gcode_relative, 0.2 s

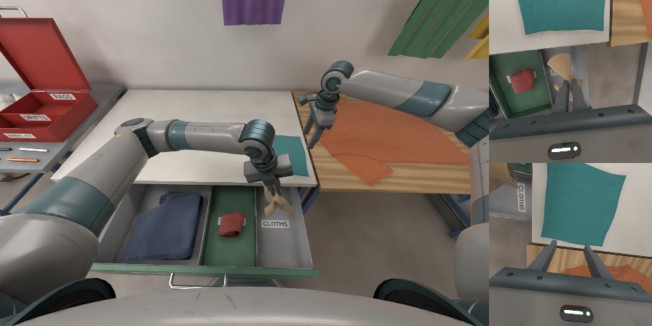R 637 -263 313, 9 0 -100, 100 0 9, 70. L 410 -110 281, 0 -31 -95, 0 -95 31, 9. Base. Head 0 51. Camera 132 -2 793, 62 0 -78, 0 -100 0

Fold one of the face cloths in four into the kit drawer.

T2 G91 G1 X-13.4 Y-18.5 Z-20.8 A-2.9 B0.0 C-0.1 S5.2
